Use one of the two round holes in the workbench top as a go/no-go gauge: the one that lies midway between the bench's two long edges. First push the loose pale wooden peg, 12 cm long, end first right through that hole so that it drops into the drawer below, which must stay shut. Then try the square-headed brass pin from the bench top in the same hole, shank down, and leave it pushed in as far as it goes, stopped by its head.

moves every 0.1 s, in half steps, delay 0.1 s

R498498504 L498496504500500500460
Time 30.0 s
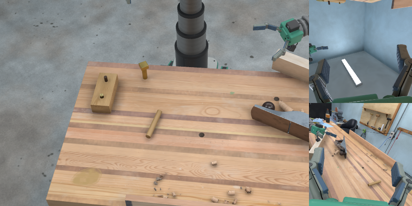C550 R477776604568507427427497432116e369755686 L575809568407507463537521410116e677797655

L486500498500498497460
L465508491502494493460
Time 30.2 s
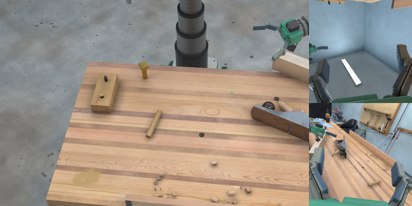C550 R477776604568507427427497432116e369755686 L574809568407507463538521410112e676797655

L437518483506488488460
L412528474511482484460
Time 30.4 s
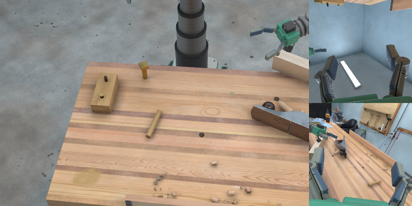C550 R477776604568507427427497432116e369755686 L569812566409512460542521412072e675795650

L397530468513478480474
L393528466511476479500
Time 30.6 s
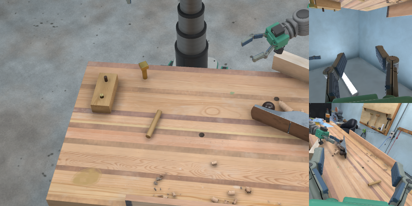C550 R477776604568507427427497432116e369755686 L558815563413520454549522416046e670789639

L396528466510476480500
L399532467511476479500
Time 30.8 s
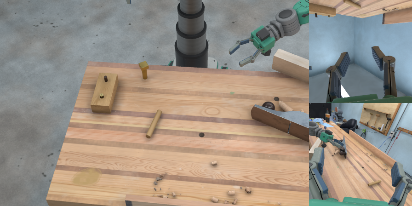C550 R477776604568507427427497432116e369755686 L548818559419527448557521421046e662777627

L399534467511476479500
L399532467510476477500
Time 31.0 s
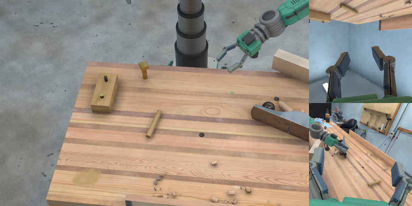C550 R477776604568507427427497432116e369755686 L538822555425535443565520427046e649767617

L397534468511476479500e328410420
L397532468511476479500e316420437
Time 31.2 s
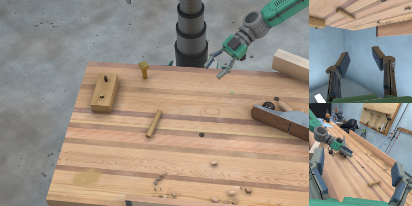C550 R477776604568507427427497432116e369755686 L527826552433543439572518433046e632758608

L397534468511478479500e309434455
R500496503 L398536470511478479500
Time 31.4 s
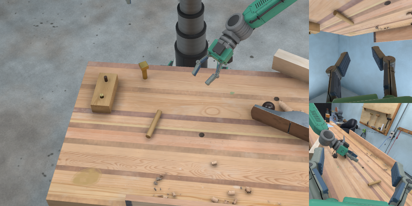C550 R477776604568507427427497432116e369755686 L517830548441550437578515439046e614751603

L401540470510478480500
L404544470510478480500
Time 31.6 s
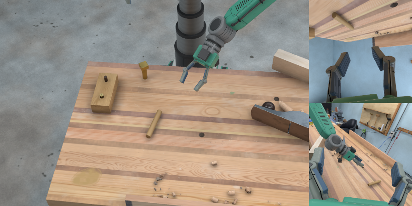C550 R477776604568507427427497432116e369755686 L507834545449556434583512446046e595748601

L407550471510478480500
L408552469511478481500
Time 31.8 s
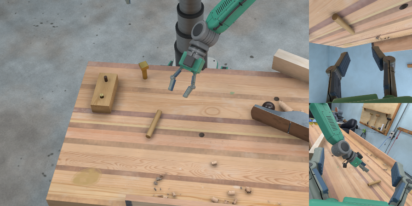C550 R477776604568507427427497432116e369755686 L497840541459562433588507452046e576747602

L418546475509480483500
L435536482506484488500e380538527
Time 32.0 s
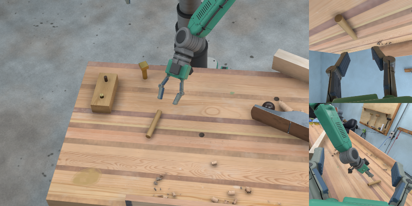C550 R476776604568507427427497432116e369755686 L488845538468567433591503459046e558749606

L456524489504490492500e435544504
L474518490504492495500e470540493
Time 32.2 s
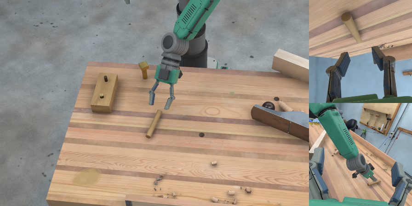C550 R476776604568507427427497432116e369755686 L483848537472568433593501462046e553751607

L486510495e482528493
L496504501
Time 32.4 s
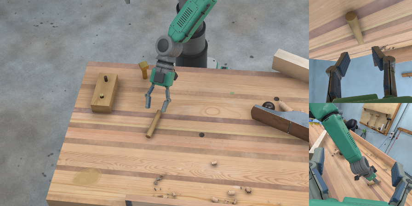C550 R477776604568507427427497432116e369754685 L481850536475570433593500465046e549756606

L501496502500500500500
hold
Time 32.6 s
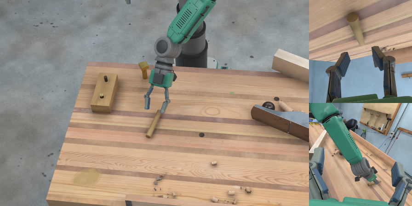C550 R477776604568507427427497432116e369755685 L480850536475570433593500465046e549756606

hold
L502498503
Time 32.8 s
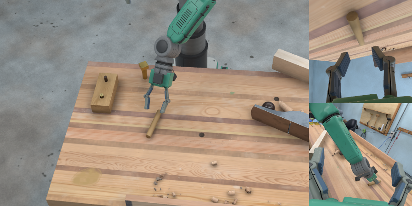C550 R477776604568507427427497432116e369755685 L480850536475570433593500465046e549756606

hold
L502500503
L502510499
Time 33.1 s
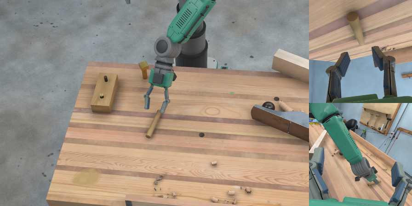C550 R477776604568507427427497432116e369755685 L480850536475570433593500464046e549756606

L501524494e503536480
L500540493e511552471
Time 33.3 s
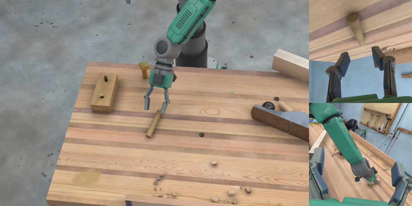C550 R477776604568507427427497432116e369755685 L480852535475570433593500464046e549759605

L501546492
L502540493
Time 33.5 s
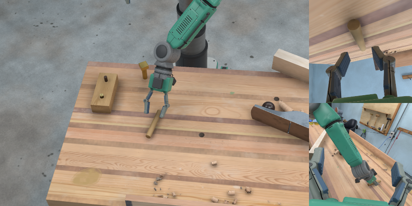C550 R477776604568507427427497432116e369755686 L480858534475570433594500465046e550764602

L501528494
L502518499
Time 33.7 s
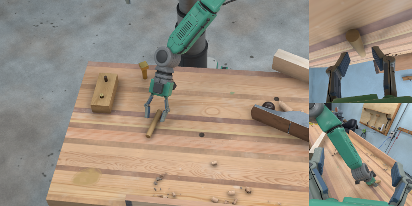C550 R477776604568507427427497432116e369755686 L480861533475570433594500465046e550767601

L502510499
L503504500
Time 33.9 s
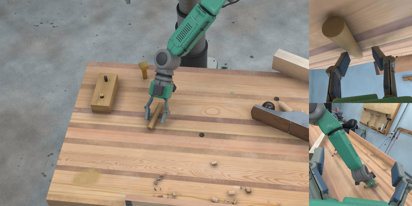C550 R477776604568507427427497432116e369755686 L480863533475570433594500465046e549768601

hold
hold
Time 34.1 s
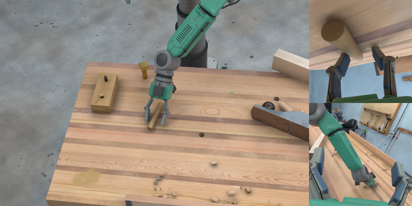C550 R477776604568507427427497432116e369755686 L480863533475570433593500465046e549769601

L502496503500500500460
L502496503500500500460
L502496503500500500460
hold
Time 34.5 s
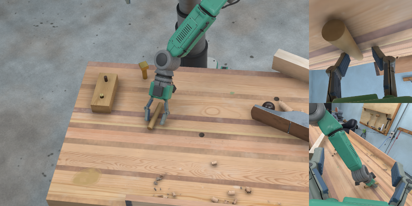C550 R477776604568507427427497432116e369755686 L479863533475570433593500464046e549769601

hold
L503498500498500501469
